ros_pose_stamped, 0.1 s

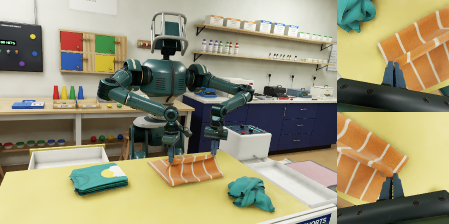R 479 -121 906, 6 6 -100, 75 -66 1, 4. L 460 118 910, 8 -4 -100, -60 -80 -1, 3. Base. Camera 1398 -563 1368, -89 39 -23, 39 92 8
right_pose: {position: {x: 0.4789, y: -0.1206, z: 0.9059}, orientation: {x: -0.911, y: -0.410, z: -0.043, w: 0.015}}
right_gripper: {position: 0.0042}
left_pose: {position: {x: 0.4601, y: 0.1177, z: 0.9098}, orientation: {x: 0.948, y: -0.315, z: 0.045, w: 0.007}}
left_gripper: {position: 0.0027}
base: {forward: 0.0000, left: 0.0000, turn_left: 0.000}

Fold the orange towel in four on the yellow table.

right_pose: {position: {x: 0.4483, y: -0.1238, z: 0.9028}, orientation: {x: -0.900, y: -0.436, z: -0.025, w: 0.008}}
right_gripper: {position: 0.0014}
left_pose: {position: {x: 0.4301, y: 0.1151, z: 0.9069}, orientation: {x: 0.940, y: -0.340, z: 0.029, w: 0.002}}
left_gripper: {position: 0.0003}
